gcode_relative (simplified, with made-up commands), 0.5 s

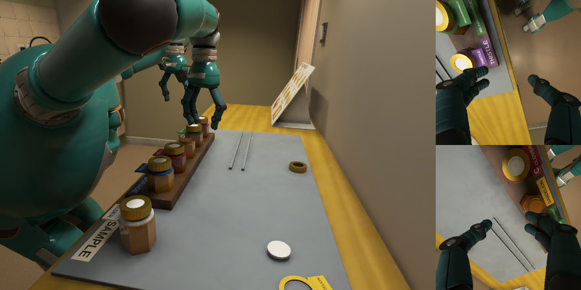R 405 -177 147, 0 -1 -100, -64 77 0, 54, tips 0 -36 145, 12 35 146, -12 35 147. L 344 98 152, 0 1 -100, -78 62 0, 65, tips 0 42 145, 12 -40 146, -12 -40 146. Base. Camera 323 -823 330, 17 92 -36, 98 -17 2

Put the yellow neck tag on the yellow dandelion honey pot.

T1 G91 G1 X0.0 Y0.0 Z0.0 A0.0 B0.0 C0.0 S101.3
T1 M100 (thumb) 0.0 -31.5 3.0
T1 M100 (index) 0.0 27.0 2.4
T1 M100 (middle) 0.0 26.7 2.4
T2 G91 G1 X0.0 Y0.0 Z0.0 A0.0 B0.0 C0.0 S65.2
